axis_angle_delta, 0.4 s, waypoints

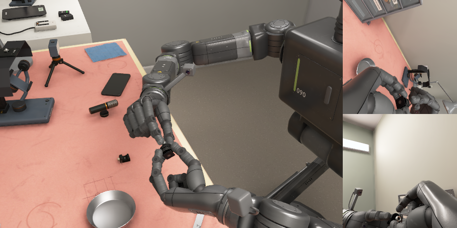R 590 104 225, 6 95 -30, 67 18 72, 8, tips 15 31 125, 15 63 125, 6 43 74, -10 40 66, -21 40 59. L 594 129 214, -8 -97 23, -84 19 51, 14, tips 15 -30 124, 24 -59 125, 7 -61 125, -10 -43 56, -22 -42 51. Camera 771 526 616, -34 -74 -58, -91 42 0

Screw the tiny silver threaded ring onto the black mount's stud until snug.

right position: 0.1 -0.2 -0.3; rotation: -0.07 -0.96 0.29 45.6; gripper: 0.9; thumb: 0.0 -0.1 -0.1; index: 0.0 0.0 0.0; middle: 0.0 0.0 0.0; little: 0.0 0.0 0.0
left position: 0.0 0.0 0.0; rotation: 0.85 -0.19 0.50 0.3; gripper: 0.0; thumb: 0.3 -2.4 -0.8; index: -0.2 1.3 -0.5; middle: -0.1 1.2 -0.6; ring: -0.1 0.1 0.0; little: 0.0 0.0 0.0
